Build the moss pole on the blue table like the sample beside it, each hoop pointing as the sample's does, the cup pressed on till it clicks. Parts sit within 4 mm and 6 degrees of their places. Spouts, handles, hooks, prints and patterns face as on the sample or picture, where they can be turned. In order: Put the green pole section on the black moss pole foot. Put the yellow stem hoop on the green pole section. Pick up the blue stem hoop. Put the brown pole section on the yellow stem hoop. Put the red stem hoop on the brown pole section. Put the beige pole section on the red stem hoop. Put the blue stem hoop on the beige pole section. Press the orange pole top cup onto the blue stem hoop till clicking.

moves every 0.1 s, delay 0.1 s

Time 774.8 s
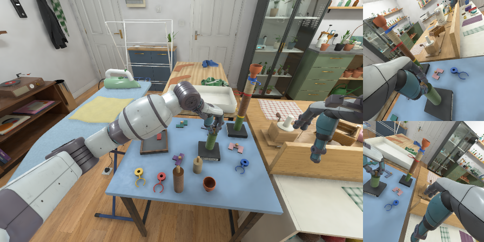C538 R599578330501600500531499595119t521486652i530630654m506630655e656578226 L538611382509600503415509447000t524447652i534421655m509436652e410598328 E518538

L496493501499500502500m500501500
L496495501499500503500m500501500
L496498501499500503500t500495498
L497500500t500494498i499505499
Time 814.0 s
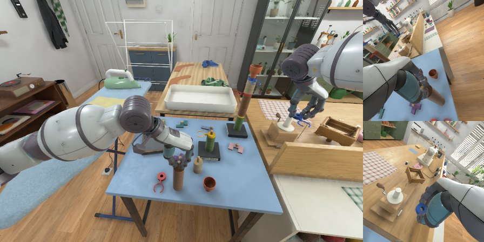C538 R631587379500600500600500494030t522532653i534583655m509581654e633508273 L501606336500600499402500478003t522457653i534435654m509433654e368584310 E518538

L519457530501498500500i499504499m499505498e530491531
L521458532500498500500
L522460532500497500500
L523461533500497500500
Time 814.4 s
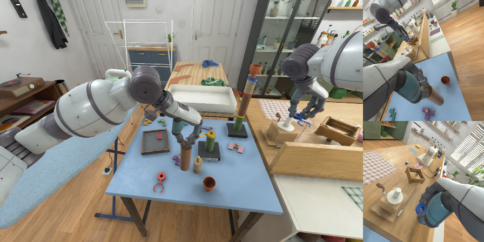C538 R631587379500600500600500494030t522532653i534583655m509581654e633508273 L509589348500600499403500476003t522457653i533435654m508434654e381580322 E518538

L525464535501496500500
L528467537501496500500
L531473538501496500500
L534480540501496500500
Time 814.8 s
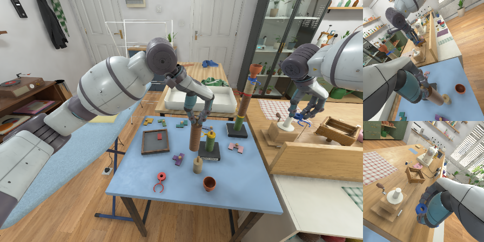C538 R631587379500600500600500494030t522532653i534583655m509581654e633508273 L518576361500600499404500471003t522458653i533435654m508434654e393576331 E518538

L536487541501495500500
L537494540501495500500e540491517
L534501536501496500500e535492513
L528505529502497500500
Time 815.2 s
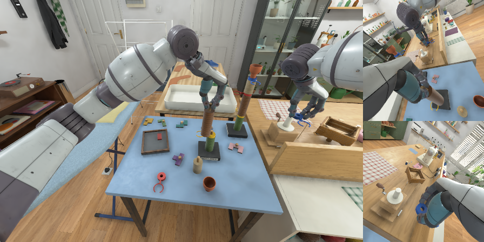C538 R631588379500600500600500494030t522532653i534583655m509581654e633508273 L534572378500600498406499465003t522458653i533435654m508434654e414572341 E518538

L518507519502497500500
L509508509
L502507503t500491498i499504499m500506498
L499506501
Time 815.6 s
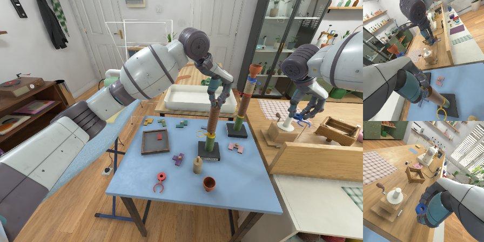C538 R631588379500600500600500494030t522532653i534583655m509581654e633508273 L539575384499600500407499463002t522457653i533435654m508434654e419572342 E518538

L499503500
hold
hold
hold
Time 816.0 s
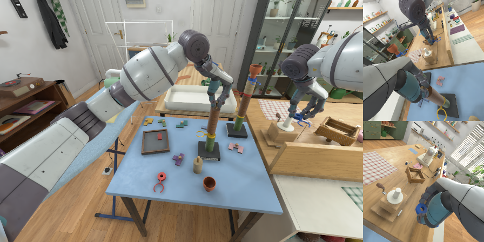C538 R631588379500600500600500494030t522532653i534583655m509581654e633508273 L539575384500600500407500463002t522458653i533436655m509434655e419572342 E518538

hold
L499500500
L500498500
L500497499501500498500
L500497498502500496500
L499499497502500497500
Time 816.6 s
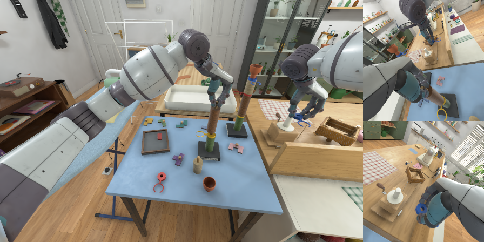C538 R631588379500600500600500494030t522532653i534583655m509581654e633508273 L539574383501600501407501463002t522458654i533436655m509434655e417573341 E518538

L499499499
hold
hold
hold
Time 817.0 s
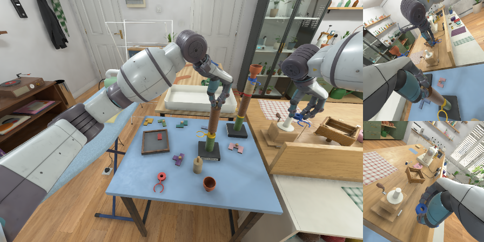C538 R631588379500600500600500494030t522532653i534583655m509581654e633508273 L539574383503600502407504463002t522458654i533436655m509434655e417574341 E518538

hold
hold
L500500500
L500503500
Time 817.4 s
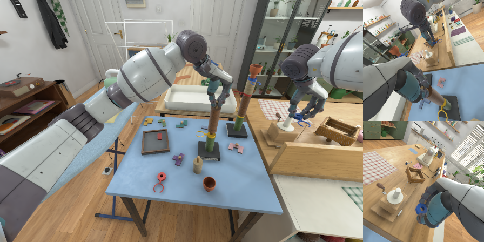C538 R631588379500600500600500494030t522532653i534583655m509581654e633508273 L539574383503600502407504463002t522458654i533436655m509434655e417573341 E518538

L500506500
L500509500i499503499m500506496
L500511500
L499515500
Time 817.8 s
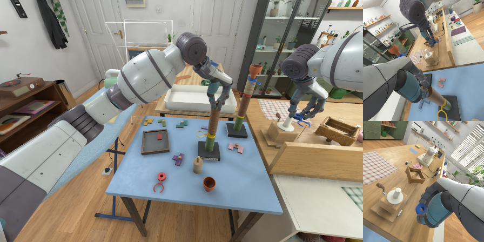C538 R631588379500600500600500494030t522532653i534583655m509581654e633508273 L539577383503600502407504463002t522458653i533436655m509434654e416575341 E518538

L499517500
L500519500
L500519501t500490497m500503499
L500518501
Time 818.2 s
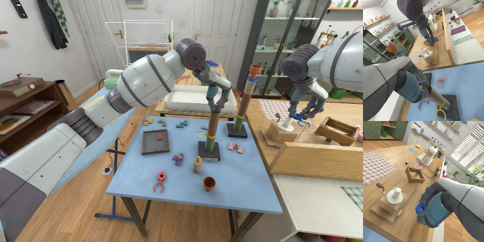C538 R631588379500600500600500494030t522532653i534583655m509581654e633508273 L539581383503600503407504463002t522458653i533435655m509436653e416577340 E518538

L500514501
L501511501
hold
hold
hold
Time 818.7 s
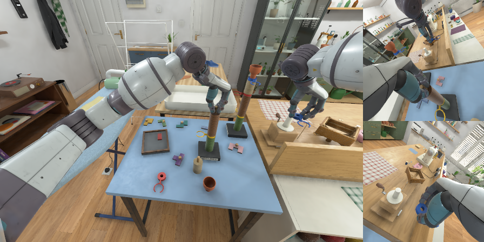C538 R631588379500600500600500494030t522532653i534583655m509581654e633508273 L539582384503600503407504463002t522457653i533435655m509436653e415578340 E518538

L500506501
L500503501t500493498i500503499m500502500
L500502501t500498500i500501500m500501500
L500501500t500501500i500499500m500500499
Lm500499500
Lt500501500i499499500m500499500
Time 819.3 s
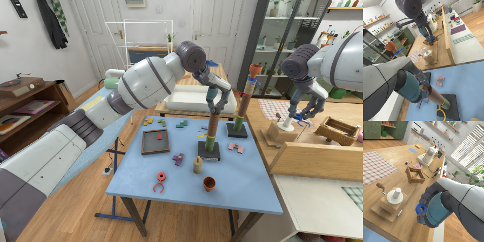C538 R631588379500600500600500494030t522532653i534583655m509581654e633508273 L539582383503600502407504463004t522459654i534434655m509435653e415578339 E518538

Li499499500m500498500
Lt500503500i499497500m500496500
Lt500507500i500493499m500489501
Rt502513497i498492498m499497500 Lt500509499i500487500m500486501
Lt500504499i500490499m500490501
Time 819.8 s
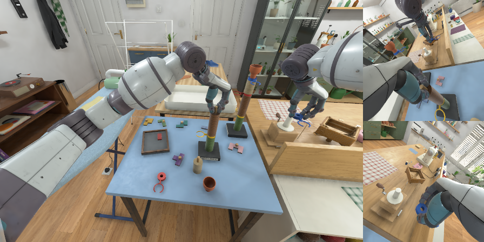C538 R631588379500600500600500494030t522532653i534583655m509581654e633508273 L539582383503600502407504463015t522464654i533428655m509427653e415578339 E518538

Lt500498500i500496500m500498501
L500495500499500501500t500500501i500498500m500498501
L500489501498500503500t500504500i500495500m500495500
L500479501498500503500t500508500i500491500m500491500
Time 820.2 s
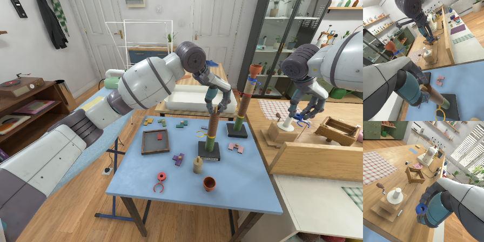C538 R631588379500600500600500494030t522532653i533583655m508581655e633508273 L539582383503600502407503463024t522465653i533421655m509421654e416577340 E518538

L498472499t500510500i500490500m500490500
L490471495t500509500i500491500m500491500
L478477490t500505500e482488499
L465490484
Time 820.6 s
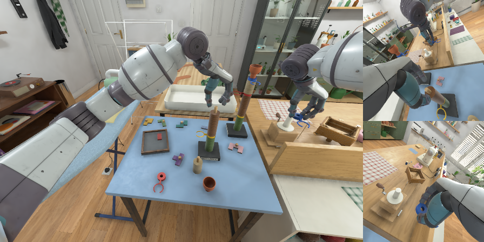C538 R631588379500600500600500494030t522532653i533583655m508581655e633508273 L536571382500600500407500463047t522476653i533409655m509408654e415571342 E518538

L456505478
L454521475
L456531476
L460539477
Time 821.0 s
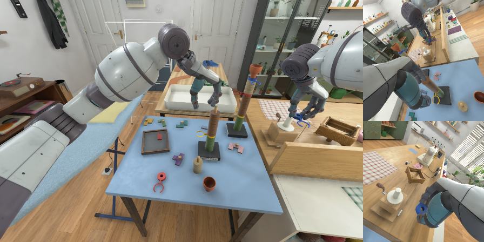C538 R631587379500600500600500494030t522532653i533583655m508581655e633508273 L520574373500600501407501462050t521477653i533407654m509407654e396575334 E518538

L464543477
L467546478
L469547478
L470548479e460508466
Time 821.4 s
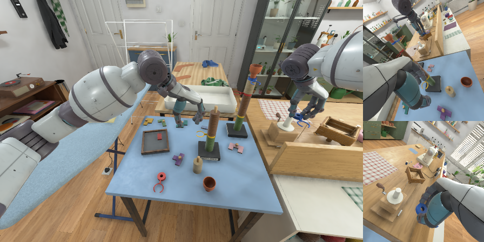C538 R631588379500600500600500494030t522532653i533583655m508581655e633508273 L507589366500600501407501462050t521477653i533407654m509407654e382580324 E518538

Rt501512497 L471549479e462503466
L472549480
L473550480499500500500
L473550480
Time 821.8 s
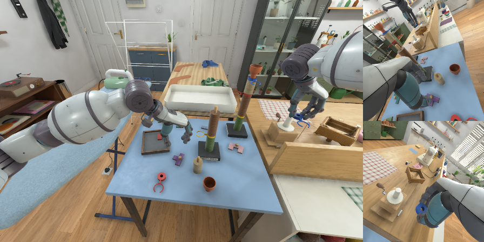C538 R631588379500600500600500494030t522532653i533583655m508581655e633508273 L493611357500600501407500462050t521477653i533407654m509407654e363582306 E518538

L473550479
L474548480
L475545480
L480536484
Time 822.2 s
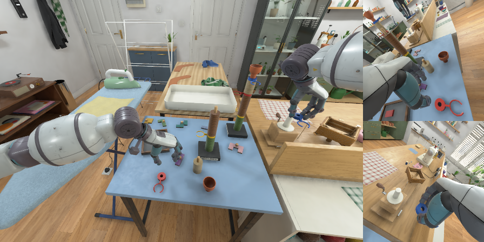C538 R631588379500600500600500494030t522532653i533583655m508581655e633508273 L483631349500600500407500462050t521477653i533407654m509407654e352580294 E518538

L486525489
L493513494
hold
hold
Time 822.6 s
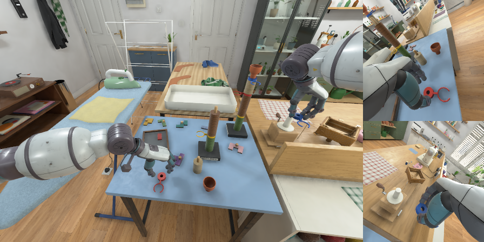C538 R631588379500600500600500494030t522532653i533583655m508581655e633508273 L478640345500600500407500462050t521477653i533407654m509407654e349579290 E518538

L500501500t500498500
L499505501t500497500
L498510501t500494500i500502500m500502500
Rt500512498i499492498 L498515501t500499500i500501500m500501500
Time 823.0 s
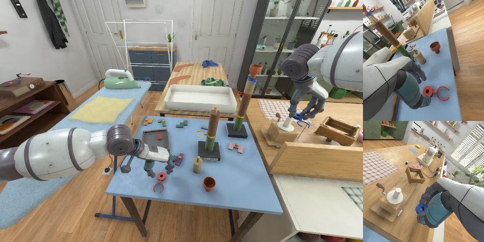C538 R631588379500600500600500494030t522532653i533583655m508581655e633508273 L477642345500600500407500462048t522475653i533407654m509407654e349579290 E518538

L498519501t500498500
L499518500t500502500i500501500m500501500
L499513500t500499500
L500507500t500496500i500504500m500504500
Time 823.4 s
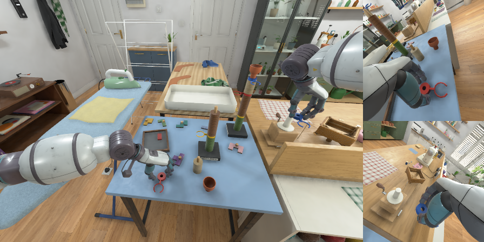C538 R631588379500600500600500494030t521532653i533583655m508582655e633508273 L477649345500600500407500462044t522474653i533409654m509409654e349581289 E518538

L500503500i500504500m500504500
Lt500496500i500504500m500504500
Lt500496500i500504500m500504500
Lt500496500i500504500m500504500
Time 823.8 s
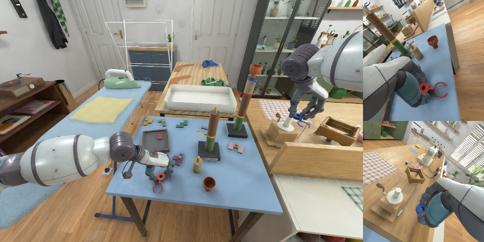C538 R631588379500600500600500494030t521532654i533583655m508582655e633508273 L477650345500600500407500462034t522469653i533414655m509414654e349582289 E518538

Lt500501500i500505500m500504500
Lt500497499i500501500m500501500
Lt500490498i500503499m500502499
Lt501483496i500505498m500504498
L500497500t501483496i499507498m500506498
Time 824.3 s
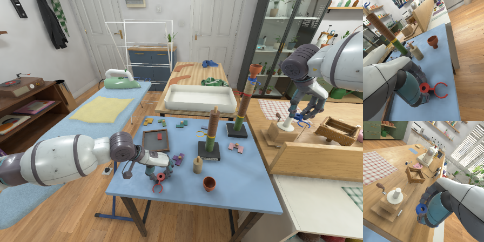C538 R631588379500600500600500494030t521532654i533583655m508582655e633508273 L477650345500600500407500462032t522467653i534415655m509415654e349582289 E518538

L500491500i499508498m500508497
L504480503e501493507
L511468508
L519459514t502485496m499507498
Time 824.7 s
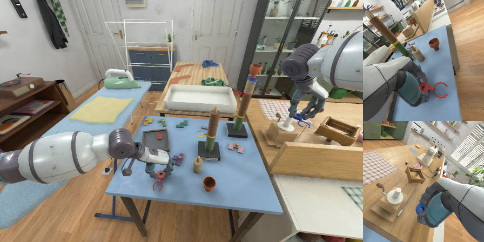C538 R631587379500600500600500494030t521532654i533583655m508582655e633508273 L479642346500600500407500462031t521466653i534416654m509415654e350580291 E518538

L525454517
L528452518
Rt501512497m500496498 L528451518
L528451519
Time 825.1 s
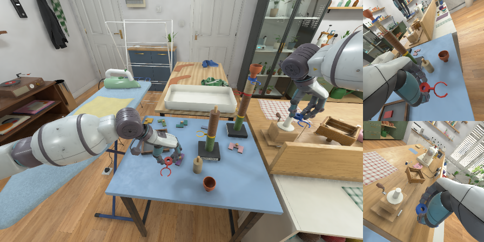C538 R631587379500600500600500494030t521532653i533583655m508582655e633508273 L488625352500600500407500462030t522466653i534415654m508416654e357582298 E518538

L527452519e532500533
L528452518e533497534
L528452518e534494534
L528452518500499500500
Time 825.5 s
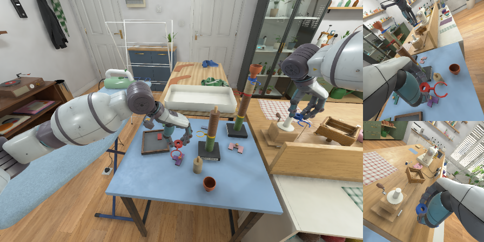C538 R631587379500600500600500494030t521532653i533583655m508581654e633508273 L499606359500600500407500462030t522466653i534415654m508416654e369583312 E518538

L528452519
L529453519
L531454520
L533456521501499500500
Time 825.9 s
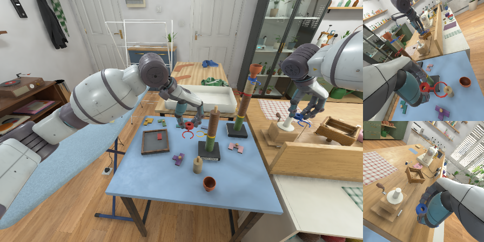C538 R631587379500600500600500494030t521532653i533583655m508581654e633508273 L512584368500600499408500462030t522466653i534415654m508416654e389578328 E518538

L536459523
L539466524501499500500
L543474526501499500500
L542488525e544487518
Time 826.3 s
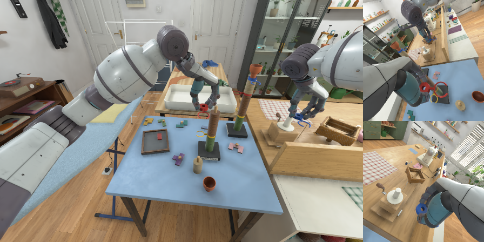C538 R631587379500600500600500494030t521532653i533583655m508581654e633508273 L525571376500600499408500461030t522466653i534415654m508416654e403573337 E518538

L537500521501499500500
L526508515
L513510507
L503508503
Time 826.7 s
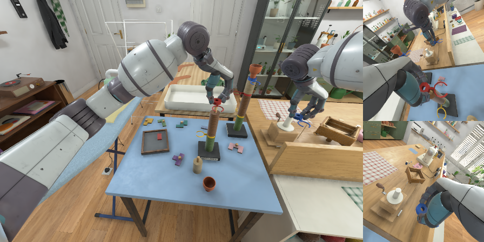C538 R631588379500600500600500494030t521532653i533583655m508581654e633508273 L539571383499600500408499460030t522466653i534415654m508416654e419570343 E518538

L499506500
L499504500
L500502500
hold
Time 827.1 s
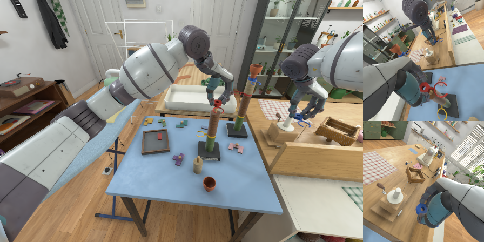C538 R631588379500600500600500494030t521532653i533583655m508581654e633508273 L539572384500600500408500460030t522466653i534415654m508416654e419572342 E518538

hold
hold
L499501498499500499500
L498503496498500499500
L498504497
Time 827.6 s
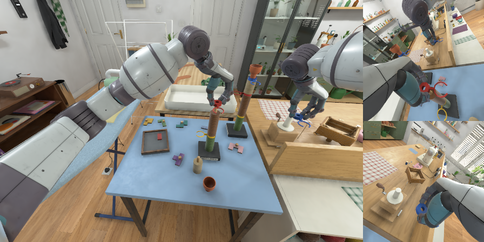C538 R631588379500600500600500494030t521532653i533583655m508581654e633508273 L539573383500600500408500460030t522466653i534415654m508416654e418572342 E518538

L499505499
L500507500
L500510500
L500511500
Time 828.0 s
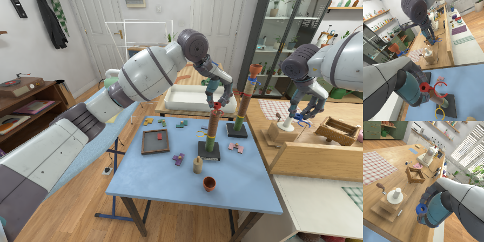C538 R631588379500600500600500494030t521532653i533583655m508581654e633508273 L538575382501600499408500460030t522466653i534415654m508416654e418574341 E518538

L500512500
L500511500
L500511500
L500508500
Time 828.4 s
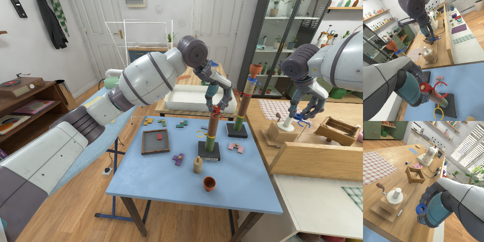C538 R631588379500600500600500494030t521532653i533583655m508581654e633508273 L538579383501600499408500460030t522466653i534415654m508416654e417576341 E518538

L500506500t501489498i499507499m500505499
L500503500t500496500i500502500m500502500
L500503500t500501500i500499500m500500499
Lm500499500
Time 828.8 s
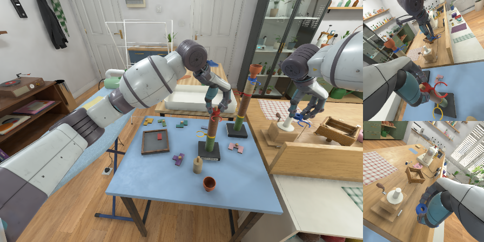C538 R631588379500600500600500494030t521532653i533583655m508581654e633508273 L538582383501600499408500460032t522467653i534415655m508415654e417577340 E518538

Li500499500m500499500
Lt500501500i500499500m500499500
Lt500503500i500497500m500497500
Li500496500m500496500
Lt500503500i500498500m500498500
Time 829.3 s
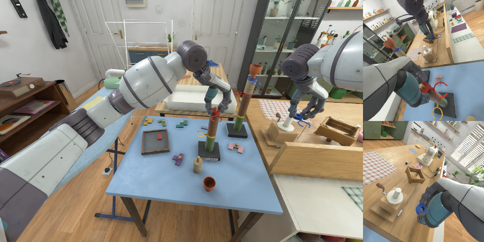C538 R631588379500600500600500494030t521532653i533583655m508581654e633508273 L538583383501600499408500460037t522470653i534412655m509412654e417577340 E518538

L500496499t500502500
L500489499501500501500t500502500
L497479499
L491469497501499500500
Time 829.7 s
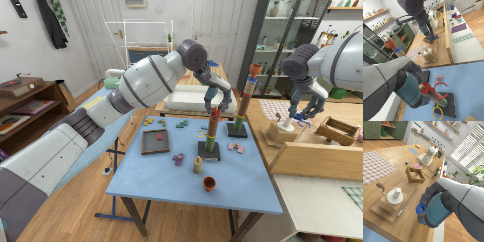C538 R631588379500600500600500494030t521532653i533583655m508581654e633508273 L538580382500600499408500460041t521472653i534411655m509411654e417575341 E518538

L480467492500498500500t500501500
L469473484500498500500e473487496
L462488476500498500500t500497500i500504500m501502500e463494490
L458503469500498500500t500495500i500505500m501504500
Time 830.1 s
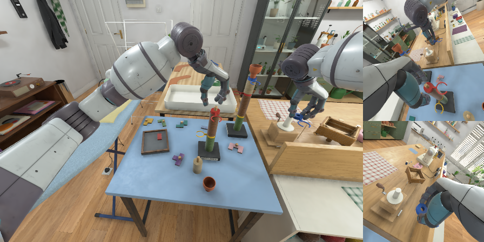C538 R631588379500600500600500494030t521532653i533583655m508581654e633508273 L529569378500600500409500458042t521473653i534411655m509411654e407571339 E518538

L460518464499497500500i500505500
L465529463t500496500i500505500m500504500
L473538464499498501500t500497500i500504500m500504500
L479545466499498501500t500497500m500504500
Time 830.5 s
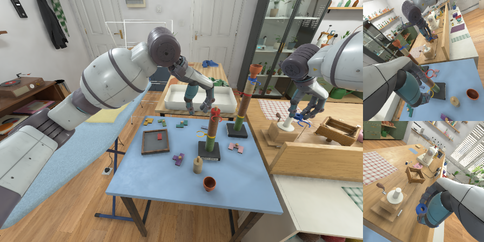C538 R631588379500600500600500494030t521532653i533583655m508581654e633508273 L516574366501600501411501455032t521468653i534417655m509415654e394574332 E518538

L486551470499498501500t500497500i499502500m500501500
L493554475499497500500t500501500i500501500
L501556481t500499500i500501500m499500500e487521481
L509557488499498500500t500494498i500503499m499504499e497523486
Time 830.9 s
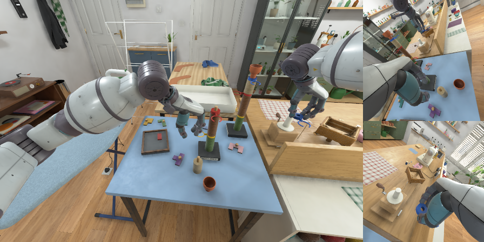C538 R631587379500600500600500494030t521532653i533583655m508581654e633508273 L509594354500600500413500451026t522465653i533420655m509418654e382583322 E518538

L517554496500498500500t500499500i499500500m500499500e508525492
L523549504500497500500i500499500m500500501e518526498
L523537508
L519524509500498500500
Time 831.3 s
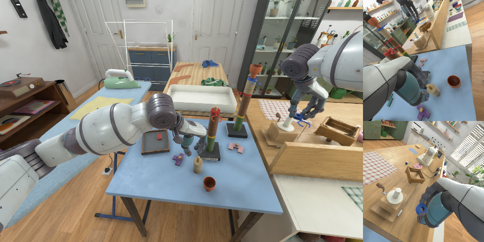C538 R631588379500600500600500494030t521532653i533583655m508581654e633508273 L515616352500600500414500449024t521464653i533420654m509418654e384592318 E518538

L512511506
hold
hold
hold
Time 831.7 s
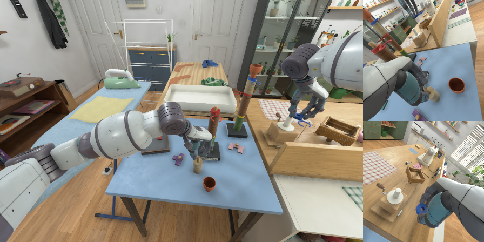C538 R631587379500600500600500494030t521532653i533583655m508581654e633508273 L521622354500600499415499447025t521464653i534420654m509419655e389597319 E518538

Rt502512497
L500501501t500499500i500501500m500502500
L500505501t500498500m500502499
L500511502t500494499i500502500m500503499
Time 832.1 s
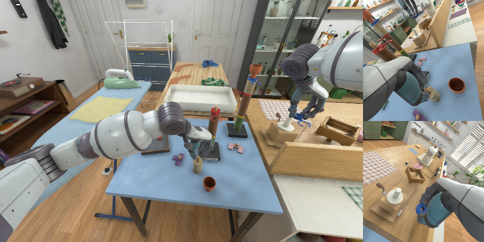C538 R631587379500600500600500494030t522532653i533583655m508581654e633508273 L520622354500600500415500447024t521464653i534420654m509420655e388597319 E518538

L501518501t500501500i500499500m500501500
L501522501t500498500i500501500m500502500
L500520500t500502500m500500501
L499514501m500501500
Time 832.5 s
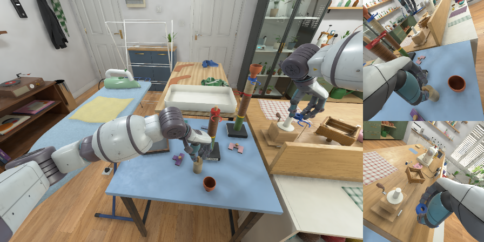C538 R631587379500600500600500494030t522532653i533583655m508581654e633508273 L521629355500600499415499447020t521462653i534421654m509422654e388600317 E518538

L500508500t500497500i500504500m500504500
Li500504500m500505500
Li500505500m500504500
Lt500497500i500499500m500504500
